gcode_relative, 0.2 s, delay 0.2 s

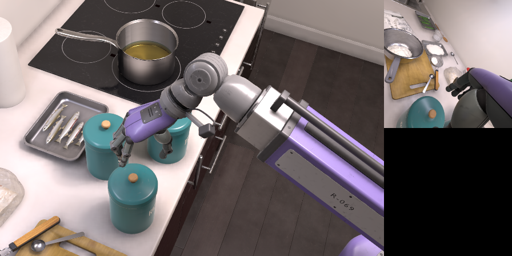R 447 -419 252, 0 0 -100, 98 -18 0, 68, tips 15 6 122, 21 89 123, 4 89 123, -12 89 120, -28 90 104. Camera 677 123 1059, -34 -55 -77, -90 42 10

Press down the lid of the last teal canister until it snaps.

G91 G1 X-3.2 Y4.2 Z3.6 A0.0 B0.0 C0.0 S68.2
